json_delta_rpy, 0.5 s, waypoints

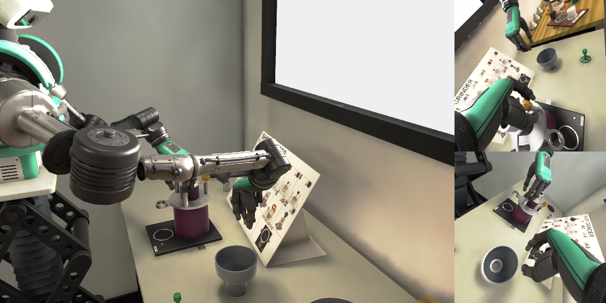R 483 -289 195, 0 0 -100, 1 100 0, 30, tips 14 24 124, 24 69 125, 6 69 126, -10 40 66, -22 39 59. L 376 -50 197, 0 0 -100, -68 73 0, 29, tips 14 -26 124, 24 -67 125, 7 -74 127, -10 -40 66, -21 -39 60. Base. Camera 172 -972 651, 34 87 -35, 93 -37 -2

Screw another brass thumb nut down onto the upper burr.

{"right": {"position": {"x": 0.0, "y": 0.4, "z": 0.2}, "thumb": {"thumb_x": -0.4, "thumb_y": 0.0, "thumb_z": 0.0}, "index": {"index_x": 0.0, "index_y": -0.6, "index_z": 0.0}, "middle": {"middle_x": 0.0, "middle_y": 0.1, "middle_z": 0.0}, "ring": {"ring_x": 0.0, "ring_y": 0.1, "ring_z": -0.3}, "little": {"little_x": 0.2, "little_y": 0.0, "little_z": 0.1}}, "left": {"position": {"x": 4.4, "y": -5.2, "z": -0.5}, "rotation": {"roll": 0.2, "pitch": 0.2, "yaw": 0.0}, "grip": 0.23, "thumb": {"thumb_x": -0.6, "thumb_y": -0.4, "thumb_z": -0.2}, "index": {"index_x": 0.1, "index_y": -0.3, "index_z": 0.1}, "middle": {"middle_x": -1.0, "middle_y": 14.2, "middle_z": -4.1}, "ring": {"ring_x": -0.1, "ring_y": -0.2, "ring_z": -0.7}, "little": {"little_x": 0.2, "little_y": 0.0, "little_z": 0.2}}, "base": {"forward": 0.1, "left": 0.0, "turn_left": 0.0}}
